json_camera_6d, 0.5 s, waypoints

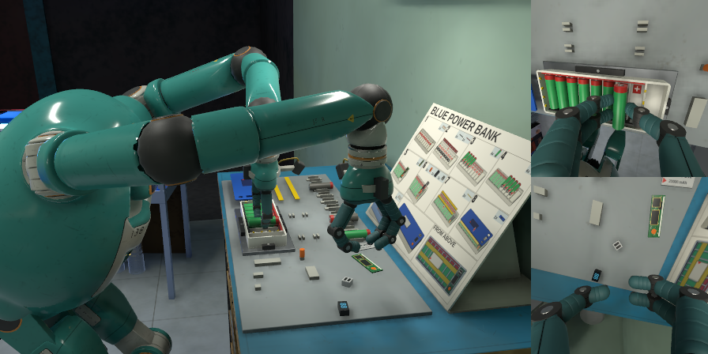R 164 119 827, 4 95 30, 90 -17 40, 22, tips 0 -21 130, 12 19 131, -12 19 131. L -3 87 1068, 0 86 51, 14 50 -85, 13, tips 0 15 146, 12 -15 147, -12 -15 147. Base. Camera 481, -2 -95 -32
{"right": {"position": [0.164, 0.119, 0.827], "rotation": [-0.429, -0.258, 0.866, 0.902, -0.166, 0.398], "gripper": 0.022, "thumb": [0.000, -0.021, 0.130], "index": [0.012, 0.019, 0.131], "middle": [-0.012, 0.019, 0.131]}, "left": {"position": [-0.003, 0.087, 1.068], "rotation": [0.990, -0.068, 0.123, 0.141, 0.502, -0.853], "gripper": 0.013, "thumb": [0.000, 0.015, 0.146], "index": [0.012, -0.015, 0.147], "middle": [-0.012, -0.015, 0.147]}, "base": [0.000, 0.000, 0.000]}

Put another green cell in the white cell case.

{"right": {"position": [0.164, 0.118, 0.826], "rotation": [-0.429, -0.258, 0.866, 0.902, -0.167, 0.397], "gripper": 0.023, "thumb": [0.000, -0.020, 0.130], "index": [0.012, 0.020, 0.131], "middle": [-0.012, 0.020, 0.131]}, "left": {"position": [-0.003, 0.093, 1.070], "rotation": [0.990, -0.065, 0.124, 0.140, 0.501, -0.854], "gripper": 0.000, "thumb": [0.000, 0.016, 0.146], "index": [0.012, -0.014, 0.147], "middle": [-0.012, -0.014, 0.147]}, "base": [0.000, 0.000, 0.000]}
